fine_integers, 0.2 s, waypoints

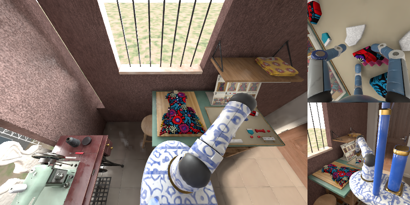R 466 -530 32, 14 -52 -84, -29 79 -53, 68, tips 0 -43 147, 38 21 146, -35 18 145. Base. Head 0 52. Camera 15 152 829, 62 0 -78, 0 -100 0
46622,-52980,3228,-4956,29261,-8585,6769,0,-4289,14663,3754,2084,14622,-3535,1809,14523,0,0,0,16,9001

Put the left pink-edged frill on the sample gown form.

46519,-53088,3205,-4957,29330,-8657,5901,0,-3845,14661,3354,1884,14622,-3135,1809,14623,3,-6,-2,34,9002
